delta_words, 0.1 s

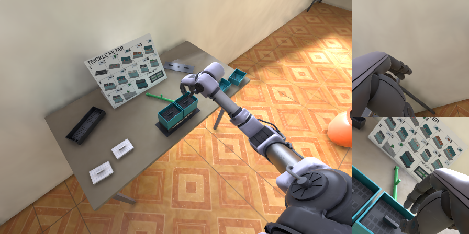R 59 633 551, -2 100 2, -74 -2 67, 18, tips 14 30 124, 22 63 126, 5 64 125, -11 40 66, -27 37 60. L -530 506 -125, -36 93 5, 83 34 -45, 96, tips 15 12 123, 26 -105 124, 5 -106 125, -16 -106 122, -40 -102 103. Base. Head -46 57. Camera 1577, 0 84 54, 100 0 0

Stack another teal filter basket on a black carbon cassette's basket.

R away 1 open 1t500500500i500500500m500501500r500500499l500500500 L right 0 B488439515
